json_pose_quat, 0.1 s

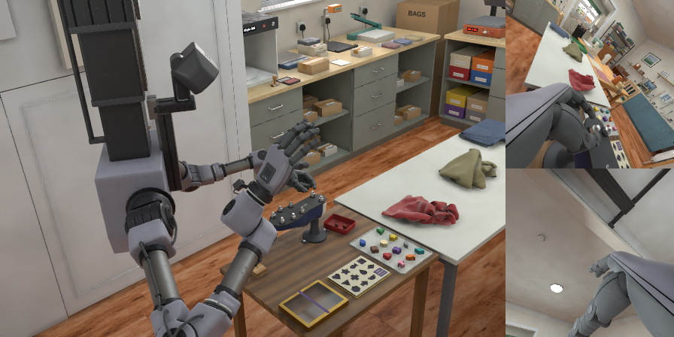R 429 -272 720, 91 40 9, 0 -23 97, 96, tips 15 -12 123, 26 105 124, 5 106 125, -16 106 122, -40 102 103. L 602 415 198, 34 -90 -27, -90 -39 20, 14, tips 15 -26 124, 22 -67 125, 5 -44 74, -11 -40 66, -27 -38 59. Base. Camera 178 -1334 1232, 10 88 -46, 99 -15 -7
{"right": {"position": [0.429, -0.272, 0.720], "rotation": [0.338, 0.427, 0.521, 0.657], "gripper": 0.096, "thumb": [0.015, -0.012, 0.123], "index": [0.026, 0.105, 0.124], "middle": [0.005, 0.106, 0.125], "ring": [-0.016, 0.106, 0.122], "little": [-0.040, 0.102, 0.103]}, "left": {"position": [0.602, 0.415, 0.198], "rotation": [0.392, 0.699, -0.386, 0.457], "gripper": 0.014, "thumb": [0.015, -0.026, 0.124], "index": [0.022, -0.067, 0.125], "middle": [0.005, -0.044, 0.074], "ring": [-0.011, -0.040, 0.066], "little": [-0.027, -0.038, 0.059]}, "base": [0.000, 0.000, 0.000]}

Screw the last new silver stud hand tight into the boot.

{"right": {"rotation": [0.338, 0.428, 0.520, 0.658]}, "left": {"position": [0.600, 0.420, 0.203], "rotation": [0.394, 0.697, -0.389, 0.455], "thumb": [0.014, -0.026, 0.125], "little": [-0.027, -0.038, 0.060]}}
